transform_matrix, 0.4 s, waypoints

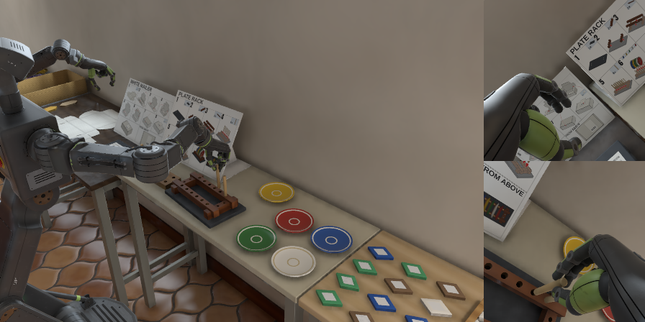R 552 -345 166, 0 0 -100, 100 -7 0, 5, tips 15 34 124, 24 55 126, 7 53 125, -10 42 59, -22 41 54. L 480 289 347, 17 -5 -98, -95 25 -18, 44, tips 15 -17 124, 24 -76 126, 6 -76 125, -10 -40 66, -22 -39 59. Base. Camera -357 -1463 998, 59 64 -49, 72 -69 -3
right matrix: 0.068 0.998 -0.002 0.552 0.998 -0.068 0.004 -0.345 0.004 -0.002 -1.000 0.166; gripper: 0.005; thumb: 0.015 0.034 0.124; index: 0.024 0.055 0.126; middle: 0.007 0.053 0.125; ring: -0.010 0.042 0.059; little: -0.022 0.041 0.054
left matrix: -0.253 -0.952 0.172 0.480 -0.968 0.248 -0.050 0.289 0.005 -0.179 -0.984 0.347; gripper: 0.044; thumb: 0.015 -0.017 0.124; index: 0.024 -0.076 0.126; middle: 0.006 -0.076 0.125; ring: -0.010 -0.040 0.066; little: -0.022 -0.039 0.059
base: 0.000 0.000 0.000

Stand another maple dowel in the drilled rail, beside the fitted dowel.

right matrix: 0.067 0.998 -0.001 0.554 0.998 -0.067 0.005 -0.345 0.005 -0.002 -1.000 0.149; gripper: 0.000; thumb: 0.016 0.037 0.123; index: 0.023 0.052 0.125; middle: 0.006 0.051 0.124; ring: -0.010 0.041 0.059; little: -0.021 0.040 0.053
left matrix: -0.252 -0.952 0.172 0.480 -0.968 0.248 -0.050 0.289 0.005 -0.179 -0.984 0.347; thumb: 0.015 -0.018 0.124; index: 0.024 -0.076 0.125; little: -0.021 -0.039 0.060
